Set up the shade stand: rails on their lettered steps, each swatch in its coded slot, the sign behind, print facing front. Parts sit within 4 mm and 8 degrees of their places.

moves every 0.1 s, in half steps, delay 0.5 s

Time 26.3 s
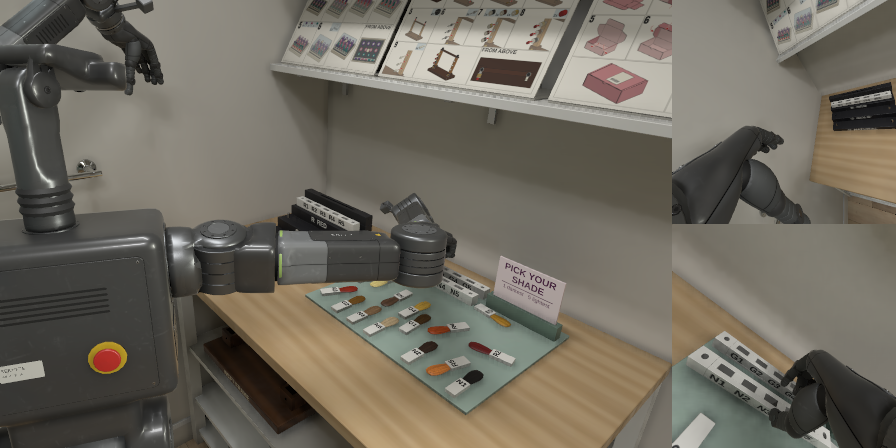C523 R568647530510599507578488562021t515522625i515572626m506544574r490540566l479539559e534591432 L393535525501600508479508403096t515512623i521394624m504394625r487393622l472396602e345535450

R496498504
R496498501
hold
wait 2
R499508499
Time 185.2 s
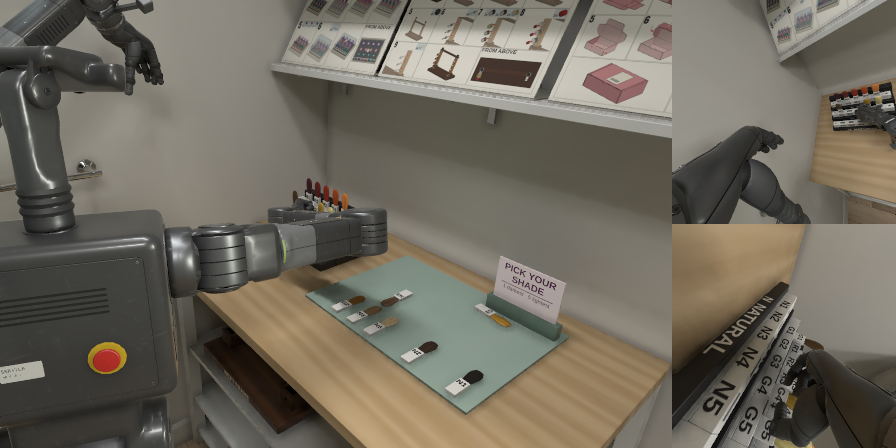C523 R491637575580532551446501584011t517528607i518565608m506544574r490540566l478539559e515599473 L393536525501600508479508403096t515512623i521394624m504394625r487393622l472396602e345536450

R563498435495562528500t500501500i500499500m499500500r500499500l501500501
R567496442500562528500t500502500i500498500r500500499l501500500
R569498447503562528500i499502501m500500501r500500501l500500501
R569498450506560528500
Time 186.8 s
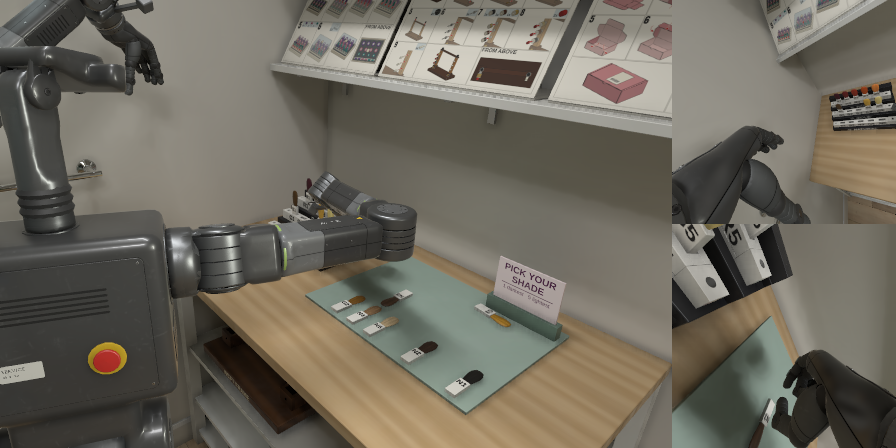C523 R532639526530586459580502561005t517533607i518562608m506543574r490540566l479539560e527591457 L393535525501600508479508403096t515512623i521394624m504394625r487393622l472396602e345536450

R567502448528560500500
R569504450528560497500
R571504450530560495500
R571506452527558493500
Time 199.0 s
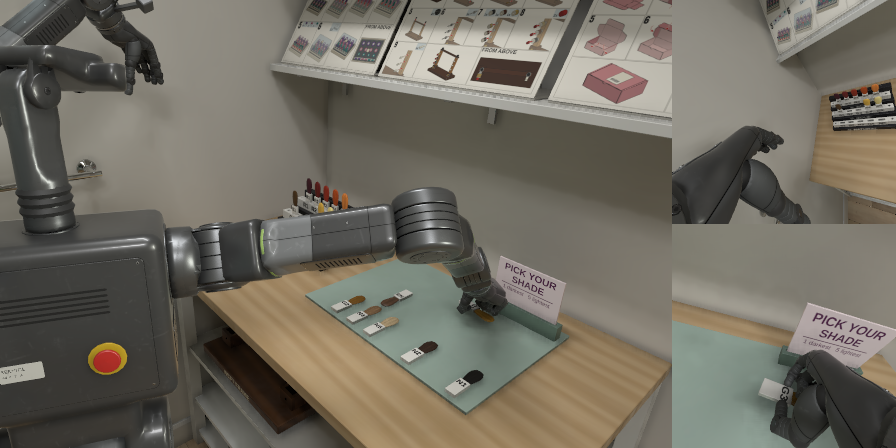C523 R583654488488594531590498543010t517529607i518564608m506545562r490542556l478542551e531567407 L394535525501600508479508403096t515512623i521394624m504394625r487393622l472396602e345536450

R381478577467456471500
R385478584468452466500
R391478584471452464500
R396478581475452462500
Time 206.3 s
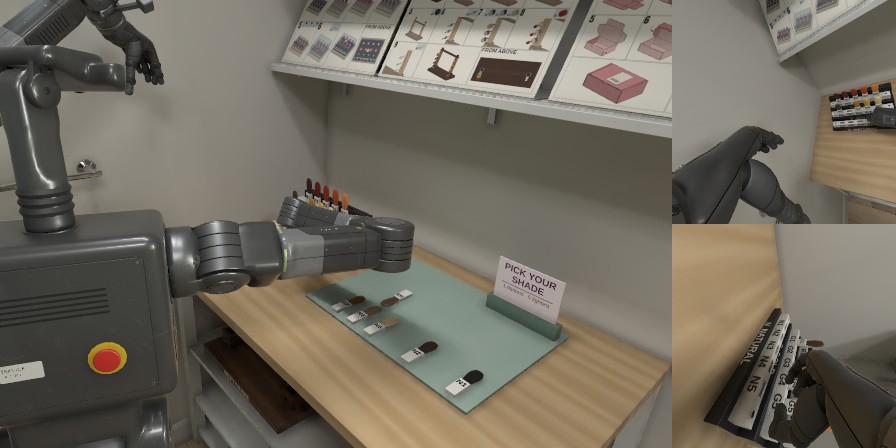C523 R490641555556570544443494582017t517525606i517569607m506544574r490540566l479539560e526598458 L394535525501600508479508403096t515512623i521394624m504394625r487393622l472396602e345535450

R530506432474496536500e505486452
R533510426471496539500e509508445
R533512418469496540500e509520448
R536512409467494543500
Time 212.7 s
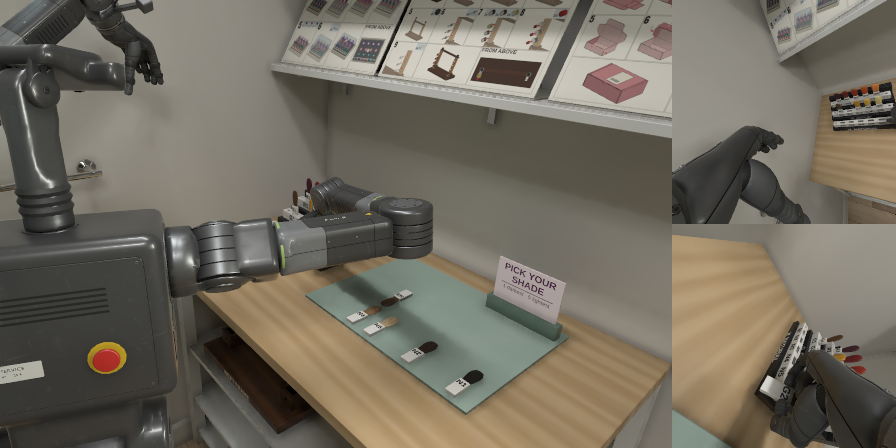C523 R491641543533591524436503577010t518530606i518565607m507545562r490543556l478542551e531584445 L393535525501600508479508403096t515512623i521394624m504394625r487393622l472396602e345535450

R459474605535498453500
R465480599531498460500
R483490584524498467500
R499502564517498477500
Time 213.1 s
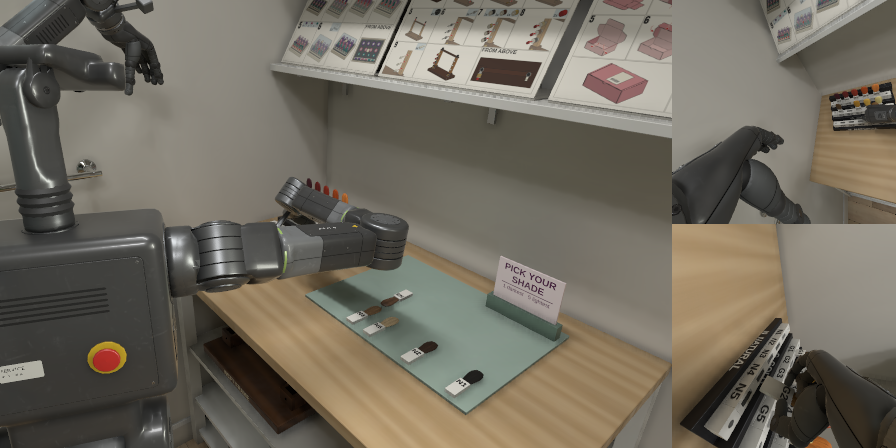C523 R484635565560566546436504577010t518530606i518565607m507545562r490543556l478542551e523599463 L393535525501600508479508403096t515512623i521394624m504394625r487393622l472396602e345535450

R513508541511498486500
R514510522
R510508507
hold
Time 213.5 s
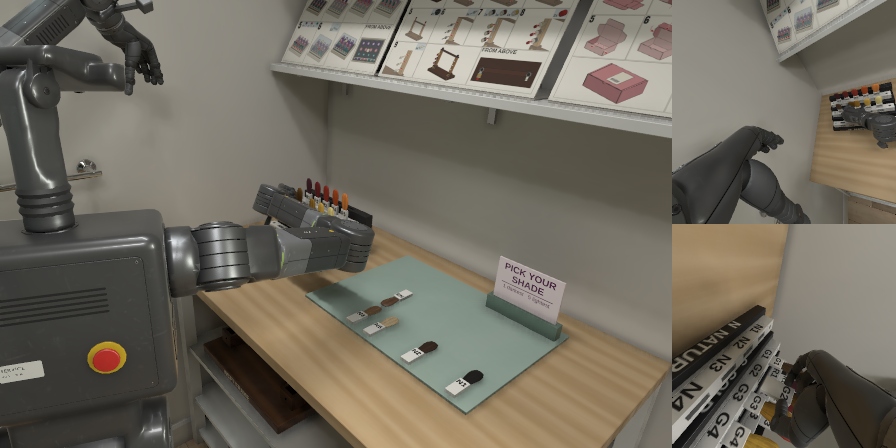C523 R477630586574535558437505577010t518530606i518565607m507545562r490543556l478542551e508609478 L393536525501600508479508403096t515512623i521394624m504394625r487393622l472396602e345536450

R500498497
hold
hold
hold
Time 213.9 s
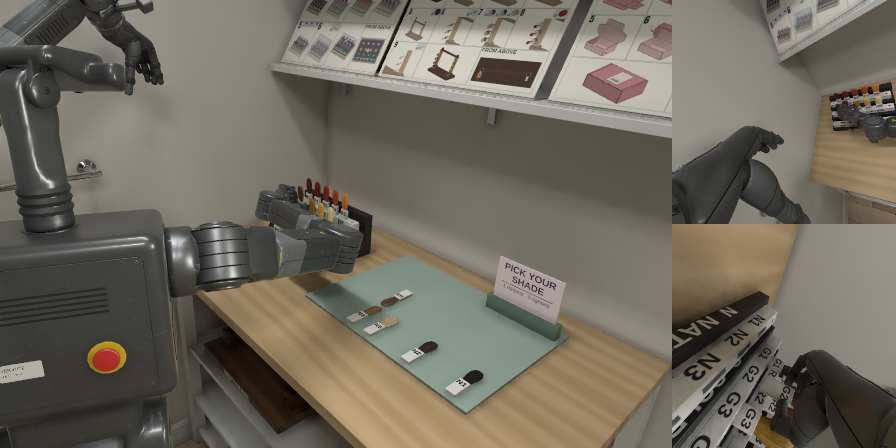C523 R479631594576525561436505577010t518530606i518565607m507545562r490543556l478542551e502612482 L393535525501600508479508403096t515512623i521394624m504394625r487393622l472396602e345535450

hold
R500496497
R500494497
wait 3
R500496497
R500498497503502500500
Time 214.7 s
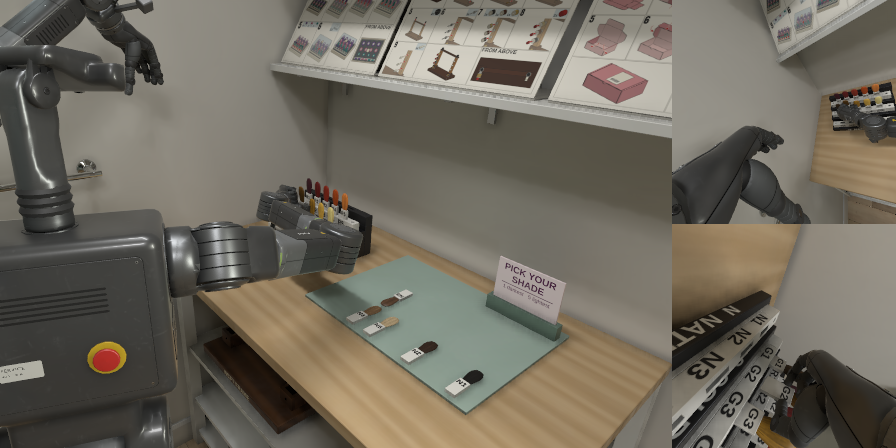C523 R479632594576525561436506577010t518530606i518565607m507545562r490543556l478542551e502613482 L393535525501600508479508403096t515512623i521394624m504394625r487393622l472396602e345535450

R500502497
R500506497
R500506497
R500506497499500501500
R499506499497500503500
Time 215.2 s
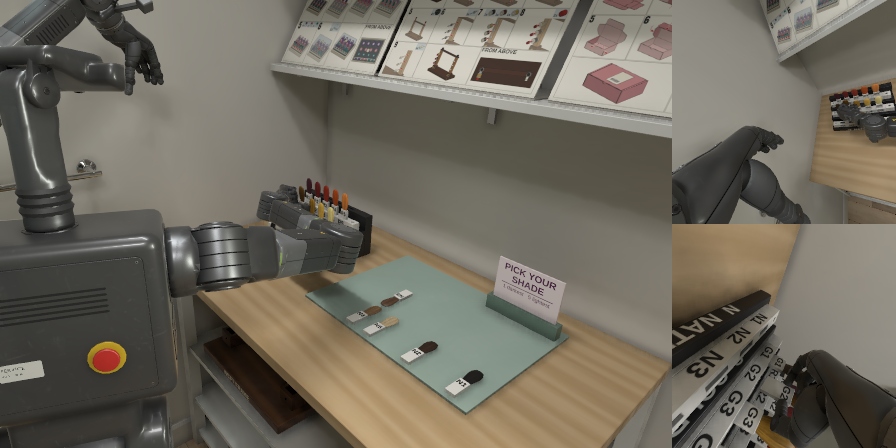C523 R479631594576524561436505577010t518530606i518565607m507545562r490543556l478542551e502612482 L393535525501600508479508403096t515512623i521394624m504394625r487393622l472396602e345535450

R500506500496500504500
R500506500496500504500
R501506499497500506500
R500508497497500506500
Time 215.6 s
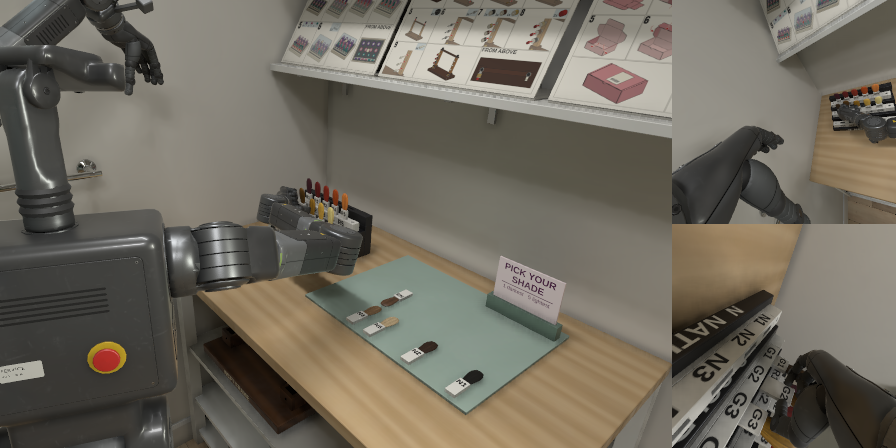C523 R479633594576524560437505577010t518530606i518565607m507545562r490543556l478542551e502613482 L393535525501600508479508403096t515512623i521394624m504394625r487393622l472396602e345535450

R501508499496500504500
R501508499497500503500
R501504499497500503500t500504498i501496499
R500504497t500501500i500499500
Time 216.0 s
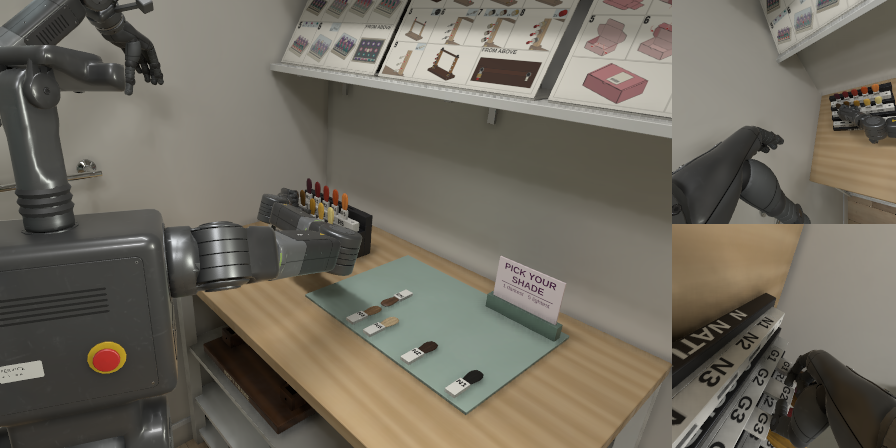C523 R480635594575528560437505577010t518530606i518565607m507545562r490543556l478542551e501614482 L393535525501600508479508403096t515512623i521394624m504394625r487393622l472396602e345535450

R499498496t500499500i500501500
Rt500498500i500502500
R497496497t500497500i500502499
R497496497t500497501i500503500
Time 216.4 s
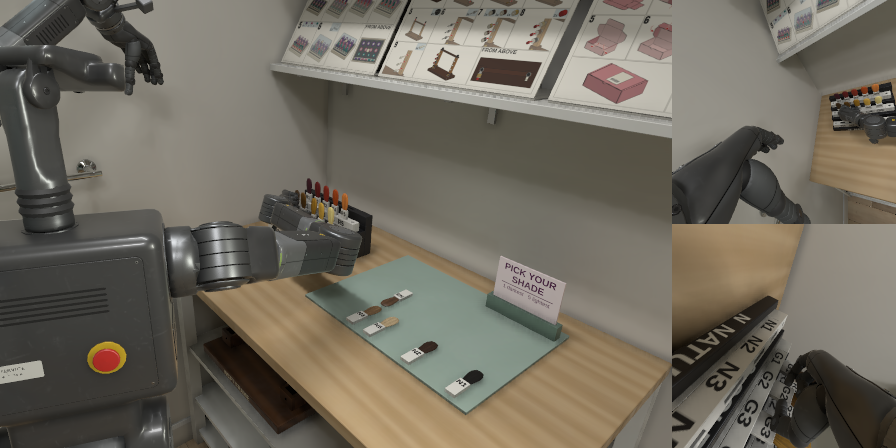C523 R480637594574531559437505577010t518530606i518565607m507545562r490543556l478542551e501614482 L393535525501600508479508403096t515512623i521394624m504394625r487393622l472396602e345535450

R496496496t500497500i500502500
R493496493
R493496493m500499503r500499502l500499501
R494494494t499499500m500498507r500496503l501497503
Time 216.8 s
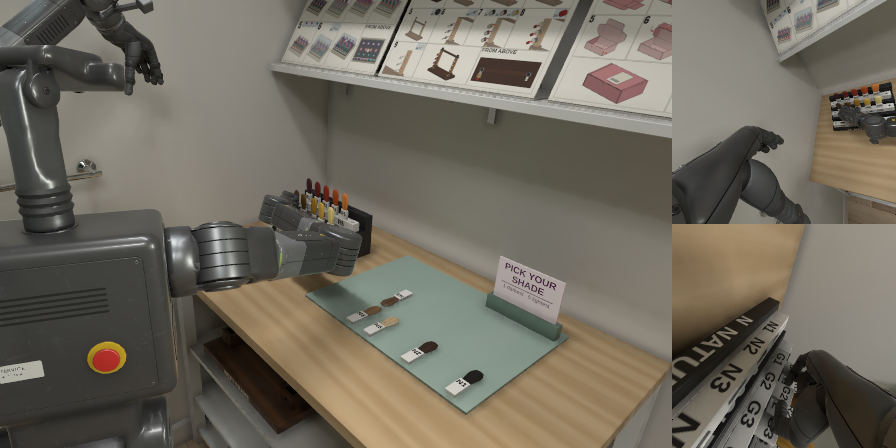C523 R480638594574532559437505577012t518529606i518567608m507545562r490543556l478542551e502614482 L393536525501600508479508403096t515512623i521394624m504394625r487393622l472396602e345535450

Rm500498507r500499505l501498505
Rm500500506r500499504
Rm500501505r500501505
Rm500501504l500501503
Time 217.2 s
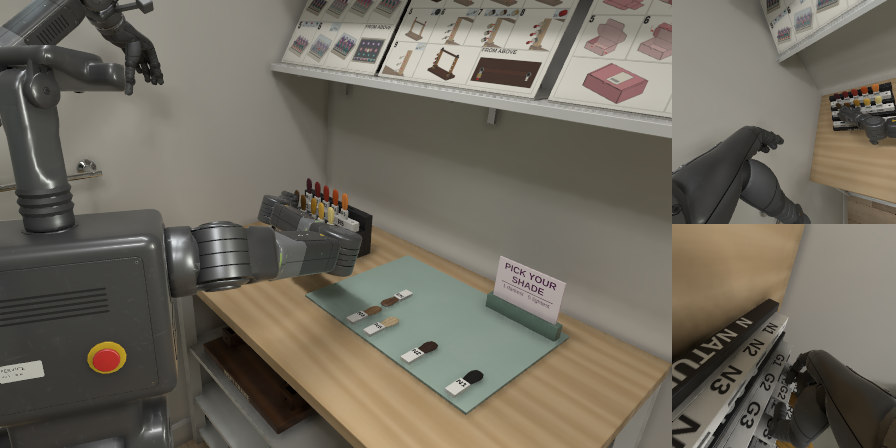C523 R479638594574532559437505577016t518526606i518569607m507545562r490543556l478542551e501614482 L393535525501600508479508403096t515512623i521394624m504394625r487393622l472396602e345535450

Rr500500503
R490494485r500500502l500500502
R478490468499500501500e513492493
R488488441494500509500r500499501l500500501e535482475
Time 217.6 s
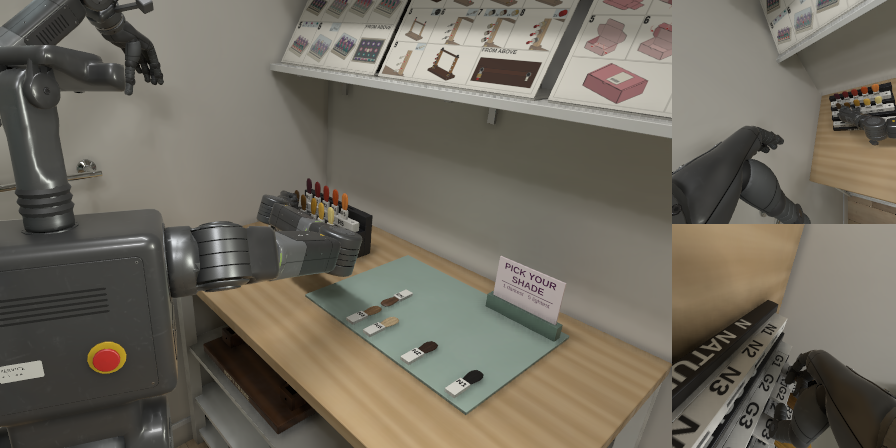C523 R479638593574532559437505577016t517525606i518569607m507543571r490541561l479539556e502614482 L393535525501600508479508403096t515512623i521394624m504394625r487393622l472396602e345535450

R513486415489500517500r500499501l501500501
R539488391481502526500
R553490376475502531500
R558492375472502534500
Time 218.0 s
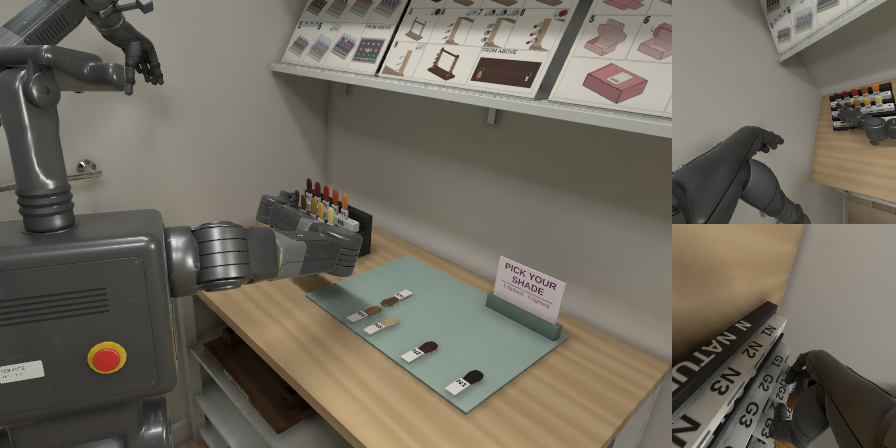C523 R478637592574532559437505577016t517525606i518569607m506544574r490541565l478540558e502614482 L393536525501600508479508403096t515512623i521394624m504394625r487393622l472396602e345535450

R559492373469502540500
R559492373467502543500
R560492372465502544500i499500500
R560492375465502544500e531392379
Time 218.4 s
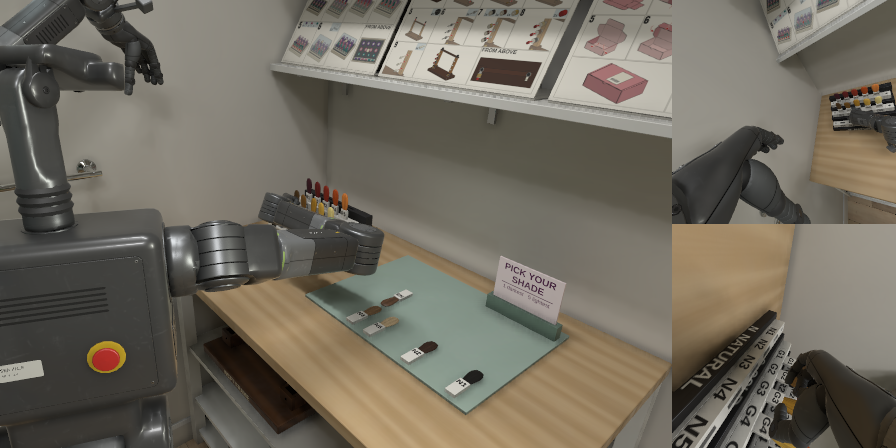C523 R481636574569547555436504577016t517525606i518569607m506544574r490540566l479539559e513608473 L393535525501600508479508403096t515512623i521394624m504394625r487393622l472396602e345535450

R558492380467502546500e514404385
R558492386468504544500e507440390
R558494389468504544500e504472392
R561498386468504544500e501496398
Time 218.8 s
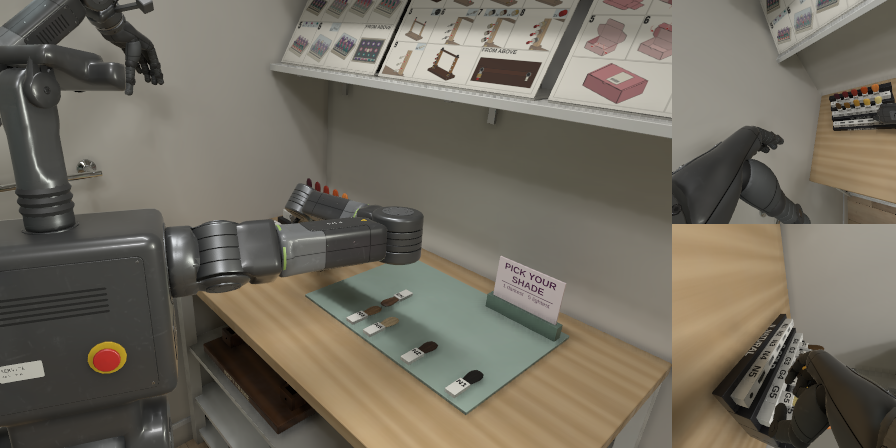C523 R493636549554573542436503577016t517525606i518569607m507544574r490540566l479539559e529591453 L393535525501600508479508403096t515512623i521394624m504394625r487393622l472396602e345535450

R562504382467502546500
R562512379470502546500
R559518379471502544500
R558530383472502540500
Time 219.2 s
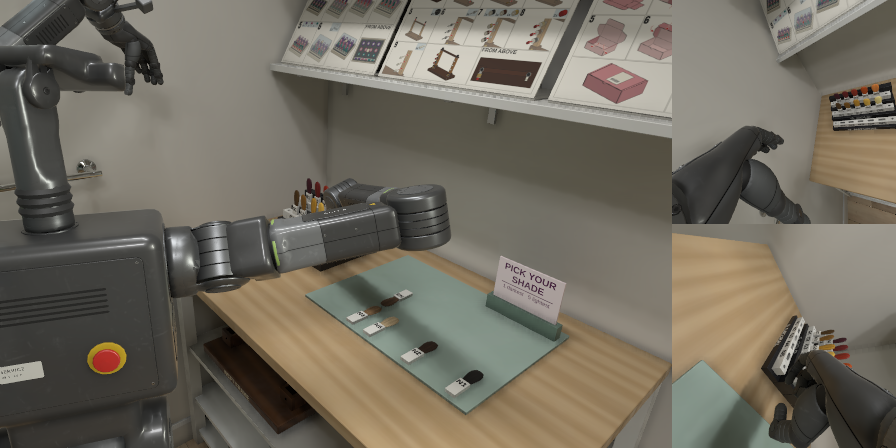C523 R504636525530593522436502577016t517525606i517569607m507544574r490540566l479539559e533572430 L393535525501600508479508403096t515512623i521394624m504394625r487393622l472396602e345536450

R555544392475500537500
R548554407478500531500
R537558427482500524500
R523552450487500516500
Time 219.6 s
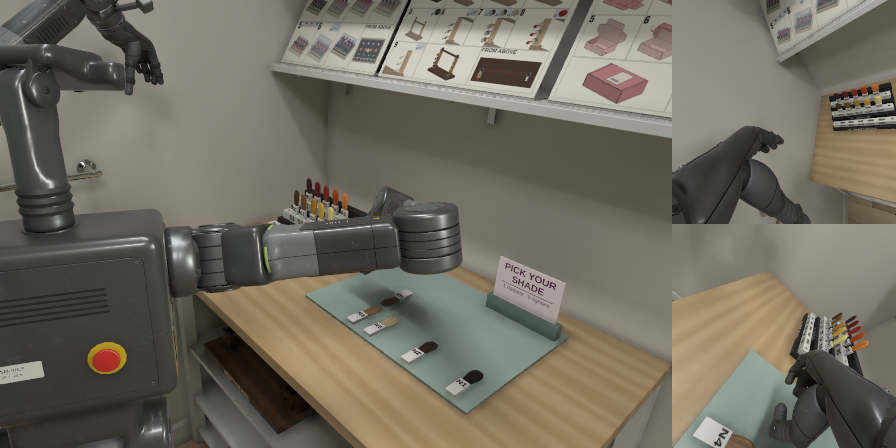C523 R515638501500600501438499578016t517525606i517569607m507544574r490540566l479539559e533572410 L394535525501600508479508403096t515512623i521394624m504394625r487393622l472396602e345535450

R511540474493500507500
R503526491
R500512500
R499502501
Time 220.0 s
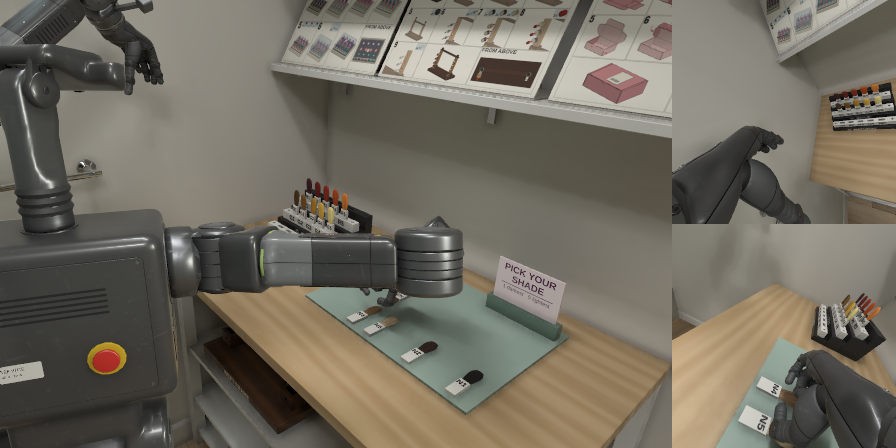C523 R525647480477596486438497579016t517525606i517569607m507544574r490540566l479539559e532577401 L394535525501600508479508403096t515512623i521394624m504394625r487393622l472396602e345535450

hold
hold
hold
hold
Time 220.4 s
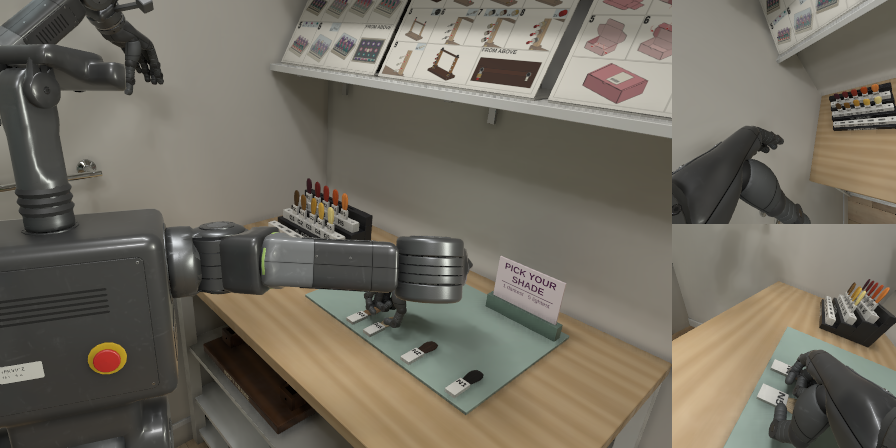C523 R527655475472594482439497579016t517525606i517569607m507544574r490540566l479539559e532580401 L394535525501600508479508403096t515512623i521394624m504394625r487393622l472396602e345535450

R497498503
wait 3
R496508499499500501500
R493518499499502501500
R494522500
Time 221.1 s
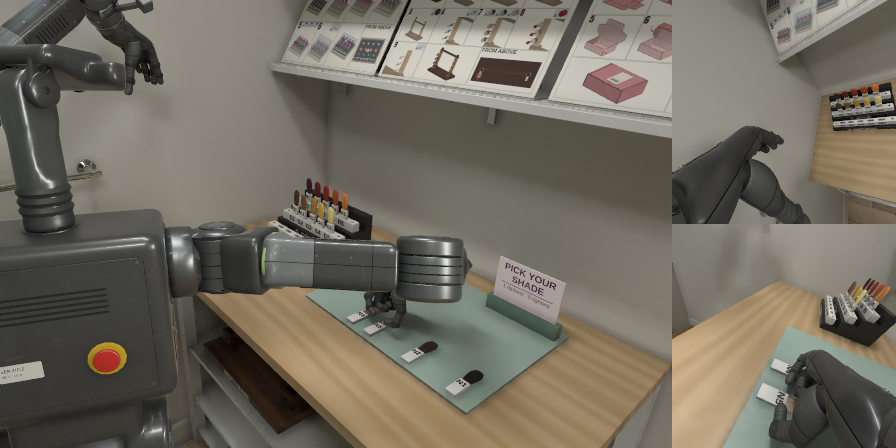C523 R527655476472594481439497579016t517525606i517569607m507544574r490540566l479539559e532580401 L394535525501600508479508403096t515512623i521394624m504394625r487393622l472396602e345535450

R497518500
R497514500
R497510500
hold
hold
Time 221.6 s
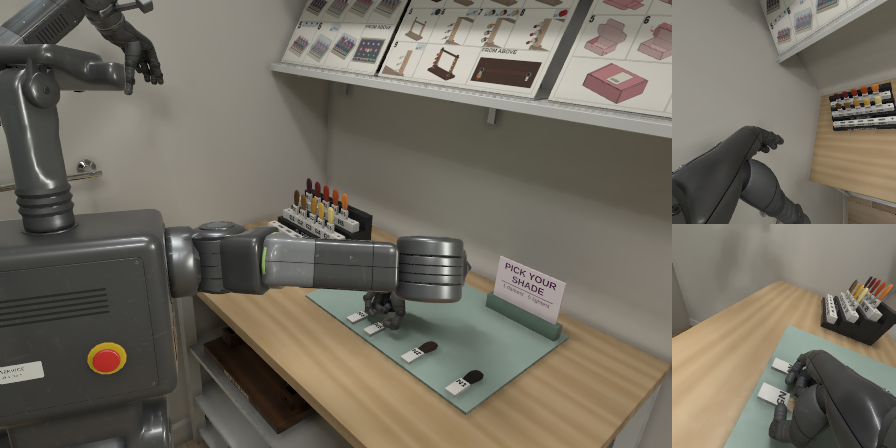C523 R526657475471594481439497579016t517525606i517569607m507544574r490540566l479539559e533581402 L394535525501600508479508403096t515512623i521394624m504394625r487393622l472396602e345535450

hold
Rt501505500i501495500
hold
Ri501495500
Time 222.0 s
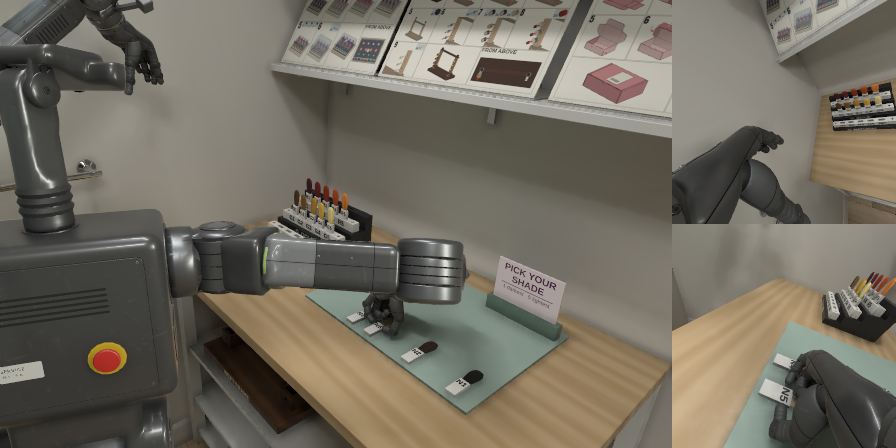C523 R526661475471594481439497579016t517525606i517569607m507544574r490540566l479539559e533582403 L394535525501600508479508403096t515512623i521394624m504394625r487393622l472396602e345535450

Rt500499500i499500500
Rt500500499i500498499
Rt500503498i501496498m500500497r500500497l500500498
Rt500506497i501494497
Rt500505498i501495498m500500497r500500497l500500497
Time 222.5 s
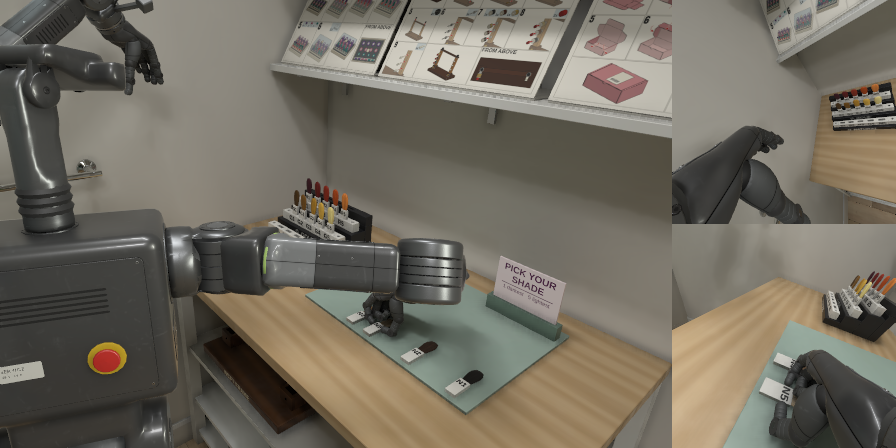C523 R526661475471594481439497579012t517528607i518565607m507544574r490540566l479539559e533583403 L394535525501600508479508403096t515512623i521394624m504394625r487393622l472396602e345535450

R499496501t501506498i501493498m500500497r500500497
R499490501m500500497r500500497l501501498
R497484500t500506498m500500497r500500497l501501498
R497478500i501493497m500500497r500500497l500501498
R497474500
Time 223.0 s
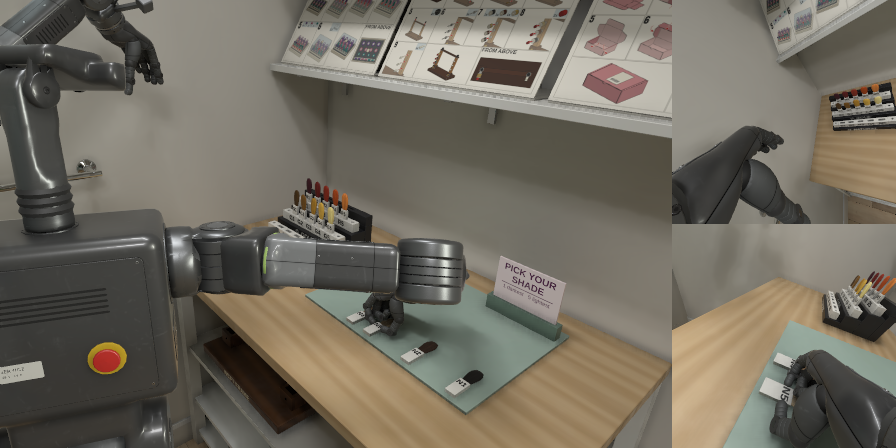C523 R526661475471594481439497579010t517529606i518564607m507544571r490540564l479540558e533582403 L394535525501600508479508403096t515512623i521394624m504394625r487393622l472396602e345535450

R497472500t500507497m500500497r500501497l500500498
R499480499
Rm500501498l500501498
hold
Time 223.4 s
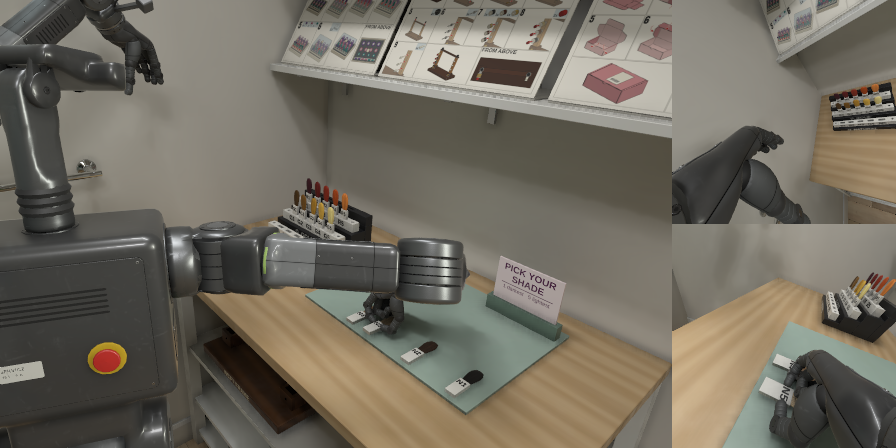C523 R526660476471594481439497579010t518529607i518564608m507544568r490540561l479540555e533582403 L394535525501600508479508403096t515512623i521394624m504394625r487393622l472396602e345535450

Rm500501499r499501499l500501499
hold
R496494501
R492484511503500497500r500502499
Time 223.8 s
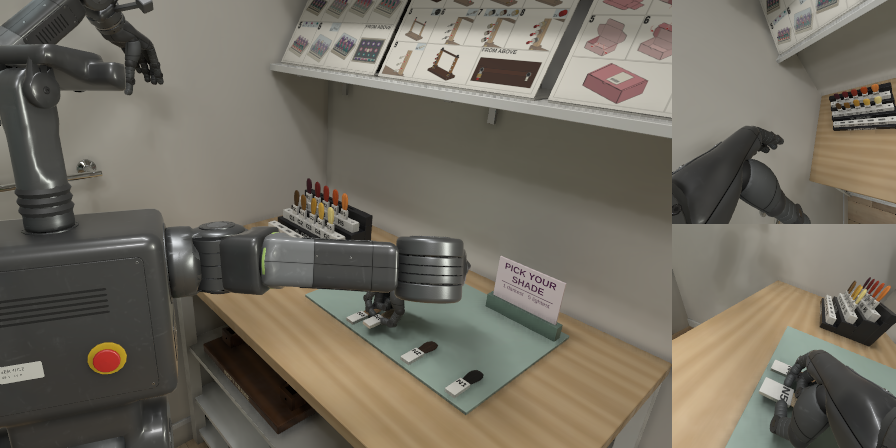C523 R526655475471594481439497579010t518529607i518564608m507544564r490541557l479541553e532581401 L393535525501600508479508403096t515512623i521394624m504394625r487393622l472396602e345535450

R485472524504500493500
R471468550511500483500
R456472574518498473500
R443474596528498460500
R438474604535500453500
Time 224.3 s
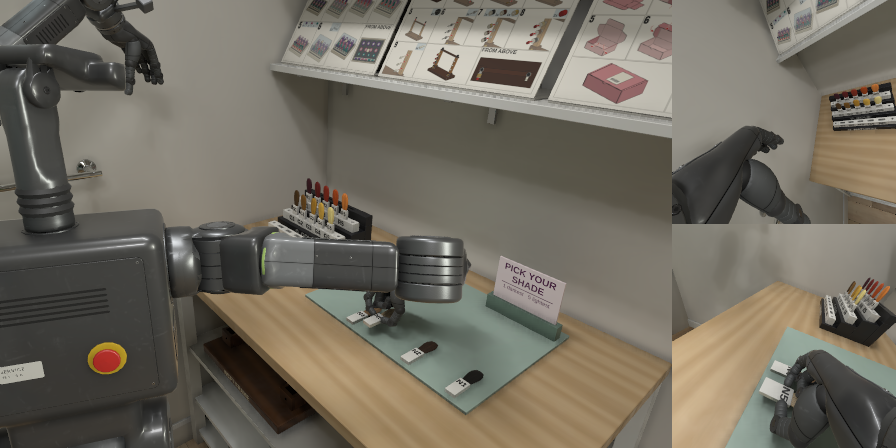C523 R526655476471594481439497579010t518529607i518564608m507545563r490542556l478542551e532580401 L394535525501600508479508403096t515512623i521394624m504394625r487393622l472396602e345535450

R438476601536500451500
R442478594536500451500
R449480581533498457500
R456484566528498466500
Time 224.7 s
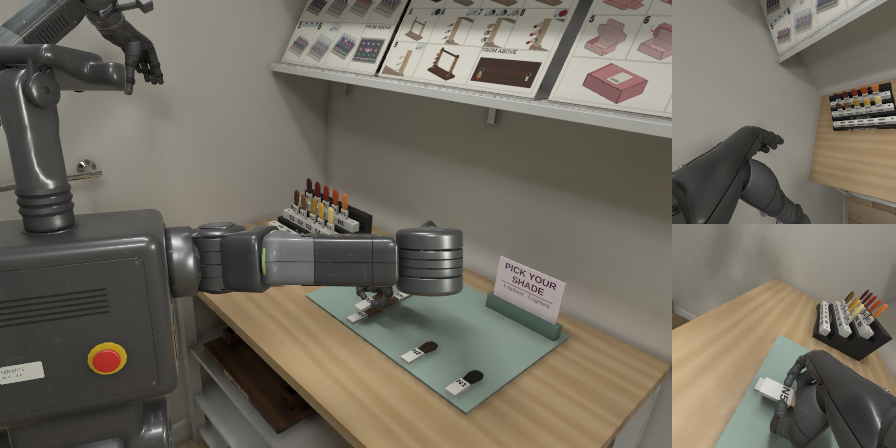C523 R520650487485598490438499579010t518529607i518564608m507545563r490543555l478542551e532578403 L394535525501600508479508403096t515512623i521394624m504394625r487393622l472396602e345535450

R461488557525498471500e503506545
R463490556524498470500e510540541
R460486564529498464500
R457484573532500459500
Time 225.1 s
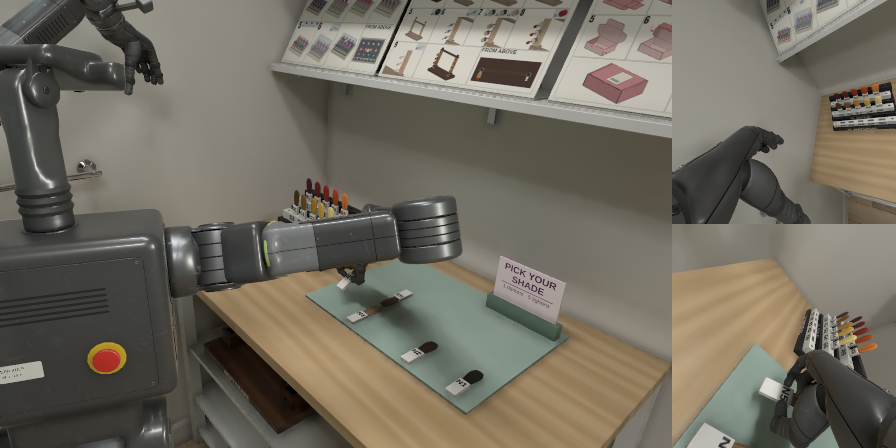C523 R510645508518598513438500579010t518529607i518564608m507545563r490543555l478542551e533570412 L393535525501600508479508403096t515512623i521394624m504394625r487393622l472396602e345535450

R452482587535500456500
R443482601539500451500
R439482608540498450500
R441482607538498453500
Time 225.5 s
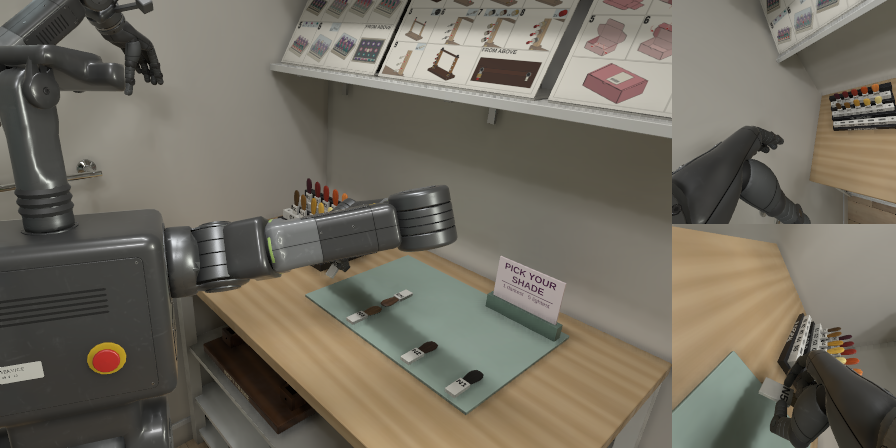C523 R503643520537588529437501577010t518529607i518564608m507545563r490543555l478542551e533569422 L393535525501600508479508403096t515512623i521394624m504394625r487393622l472396602e345536450

R457488595529500461500
R480500578522500471500
R499510555514500480500
R513514530
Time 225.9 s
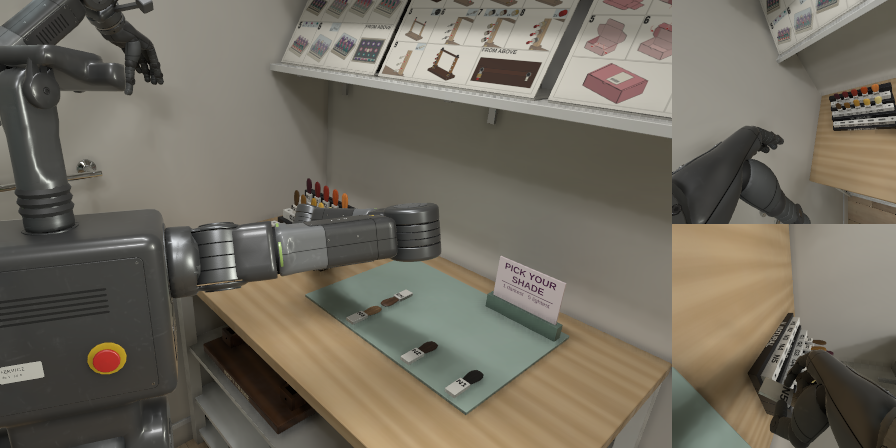C523 R494639539560564549437501577010t518529607i518564608m507545563r490543555l478542551e533583439 L393535525501600508479508403096t515512623i521394624m504394625r487393622l472396602e345535450

R514510511503500494500
R509504503501500499500
hold
hold
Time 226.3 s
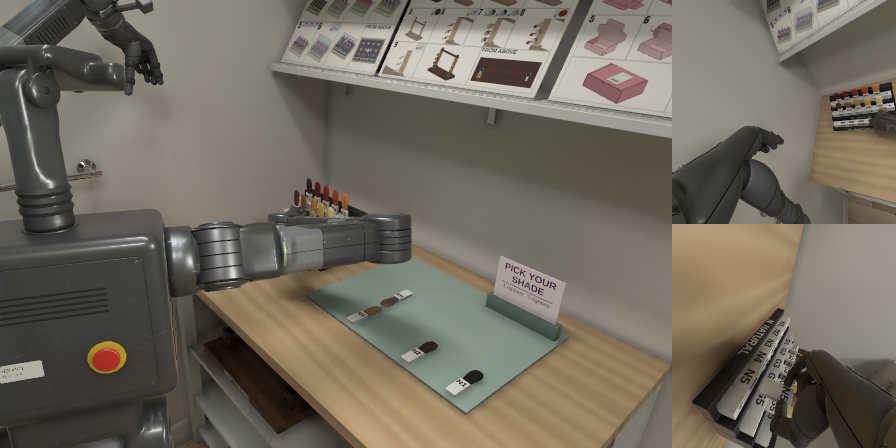C523 R487637557571538559436501577010t518529607i518564608m507545563r490543555l478542551e525595459 L393536525501600508479508403096t515512623i521394624m504394625r487393622l472396602e345535450

hold
hold
hold
R501496496
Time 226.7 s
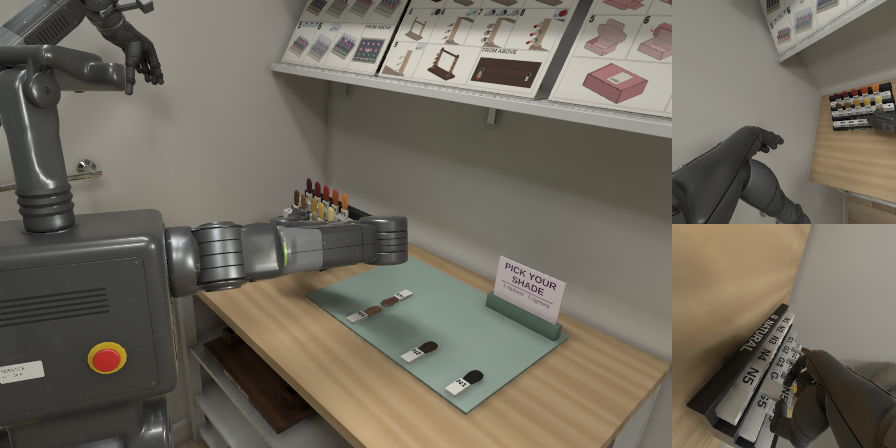C523 R489639560573535559436501577010t518529607i518564608m507545563r490543555l478542551e524598461 L394535525501600508479508403096t515512623i521394624m504394625r487393622l472396602e345535450

hold
hold
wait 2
R499498496
R499500496503500500500
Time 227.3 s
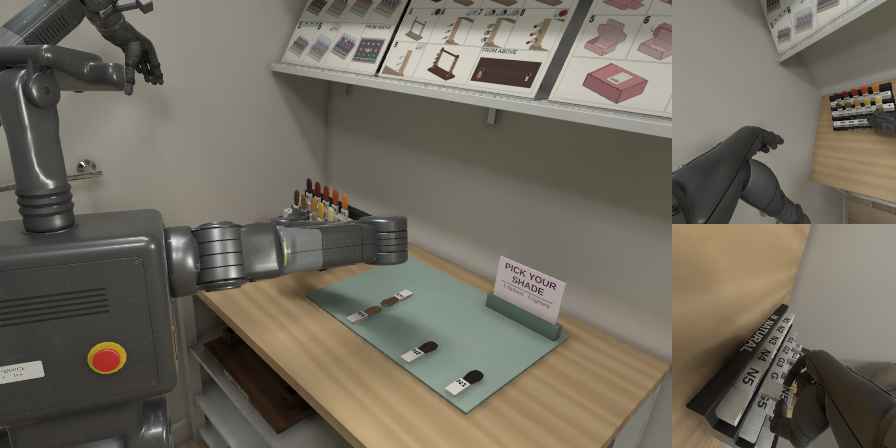C523 R489639560573535559436501577010t518529607i518564608m507545563r490543555l478542551e524597461 L393535525501600508479508403096t515512623i521394624m504394625r487393622l472396602e345535450

R500504497
R499506499
R499506499
R497506497
R500506497
R499506499
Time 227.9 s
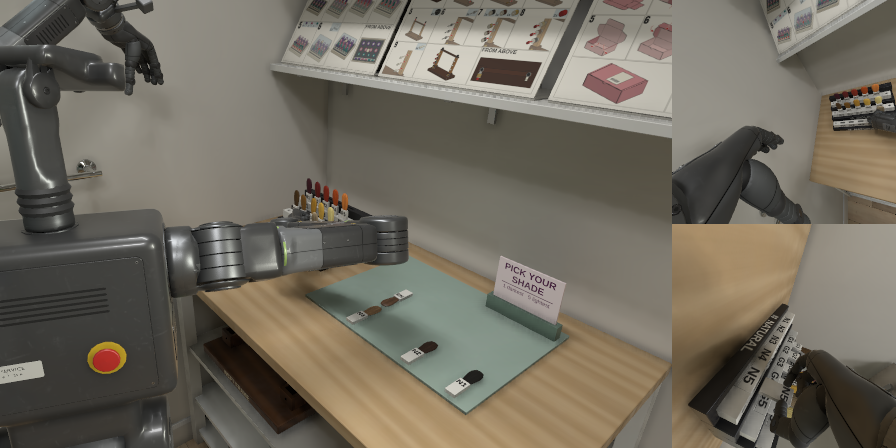C523 R489639560572535559436501577010t518529607i518564608m507545563r490543555l478542551e524597461 L393535525501600508479508403096t515512623i521394624m504394625r487393622l472396602e345535450

R499508499
R497508497
R499510496
R499508499
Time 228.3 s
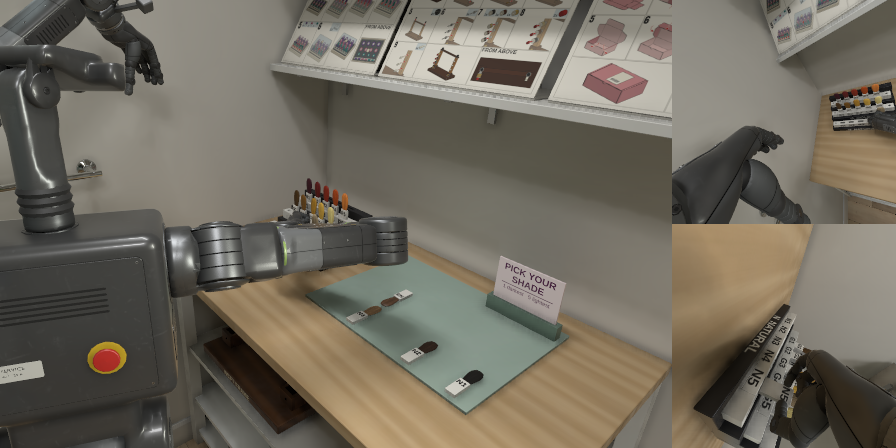C523 R489641560572534560436500577010t518529607i518564608m507545563r490543555l478542551e524598461 L393536525501600508479508403096t515512623i521394624m504394625r487393622l472396602e345535450

R499510499
R499508499t500505498i501495498
R499504496t500501499i500498499
Rt500499500i500501500
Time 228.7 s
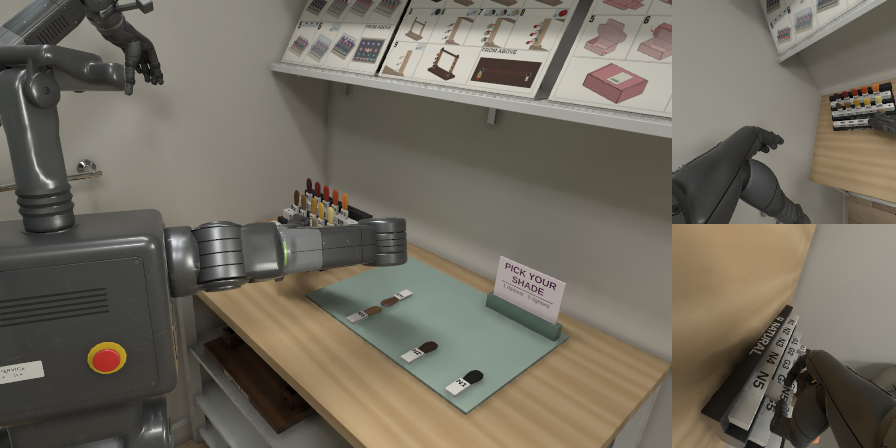C523 R489643560573534560436500577010t518529607i518564608m507545563r490543555l478542551e523599462 L393535525501600508479508403096t515512623i521394624m504394625r487393622l472396602e345535450

R497496494t500498500i500502500
Rt500497500i500502500
R496496496t500497500i500502500
Ri499503500m500499503r500499502l500499501
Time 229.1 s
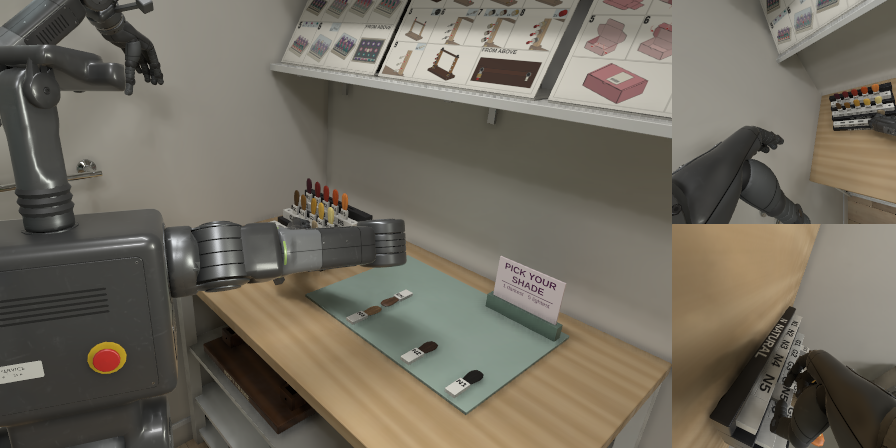C523 R489646560572535560436500577010t518529607i518564608m507545563r490543555l478542551e523600462 L393535525501600508479508403096t515512623i521394624m504394625r487393622l472396602e345535450

R493496496m500499506r500498506l501498505
R493496493m500498507r500499504l500499503
Rm500499507r500497504l501498503
Rr500499505l501498503
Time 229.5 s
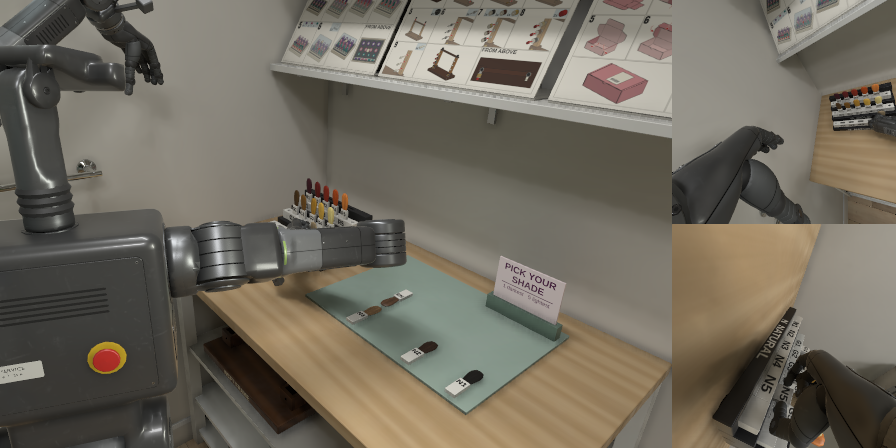C523 R489646560572534560436500577013t518527607i518566608m507545563r490543555l478542551e523600462 L393535525501600508479508403096t515512623i521394624m504394625r487393622l472396602e345535450

Rm500501503
R499496499r500501503
Rr500500502l500500501
R490494490l500500501
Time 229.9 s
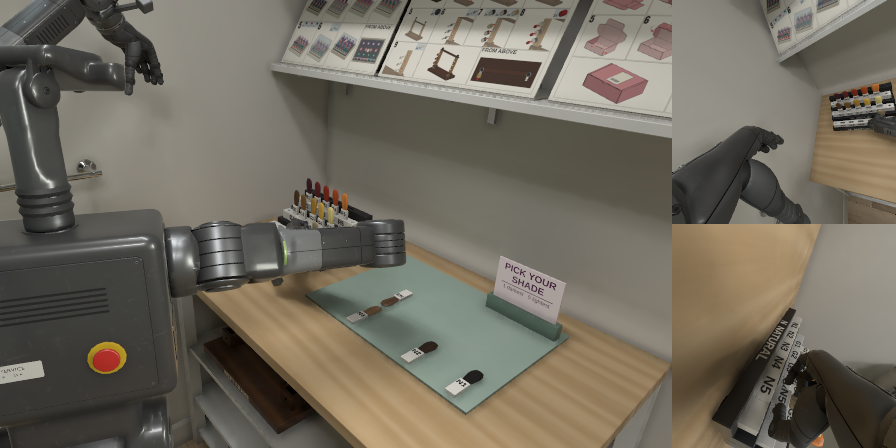C523 R488646559572535560436500577016t518525607i517569608m507544569r490541560l478540555e523600462 L393535525501600508479508403096t515512623i521394624m504394625r487393622l472396602e345535450

R478490476499500501500
R484488454492500511500l500501501
R505490429483500523500
R531492410472500534500
